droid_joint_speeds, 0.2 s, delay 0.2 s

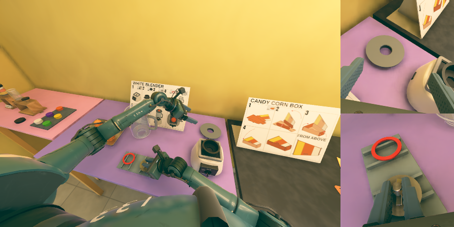R joints 28 4 -71 86 -142 38 -13, 351 213 44, 17 80 -58, 98 -22 0, 15. L joints 50 27 -49 85 -104 55 -29, 584 31 209, 35 -72 -59, -90 -44 0, 94. Torso joints 469. Base. Head 15 40. Camera 111 22 606, 74 20 -64, 26 -97 0

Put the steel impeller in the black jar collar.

[0.03, 0.02, 0.05, 0.14, -0.02, 0.14, 0.07, 1.00, 0.00, 0.00, 0.00, 0.00, 0.00, 0.00, 0.00, 0.15, 0.000, 0.000, 0.000, 0.00, 0.00, 0.00]
